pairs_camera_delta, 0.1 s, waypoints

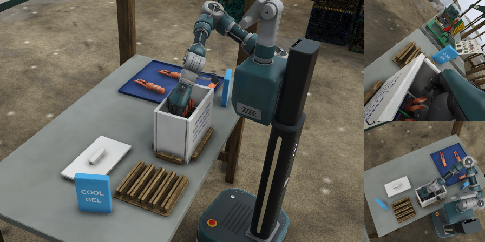R -13 -14 1556, -17 77 62, -40 52 -75, 19, tips 15 23 125, 15 71 126, 7 43 69, -10 41 61, -22 41 55. Base. Camera 1063, 4 -81 -58

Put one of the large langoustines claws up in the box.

position x=+0 y=-2 z=-1 rotation rx=-0.3 ry=-0.1 rz=+0.2 grip=+1 thumb thumb_x=+0 thumb_y=-1 thumb_z=+0 index index_x=+0 index_y=+0 index_z=+0 middle middle_x=+0 middle_y=+0 middle_z=+1 ring ring_x=+0 ring_y=-1 ring_z=+1 little little_x=+0 little_y=-1 little_z=+1 | base forward=+0 left=+0 turn_left=+0.0
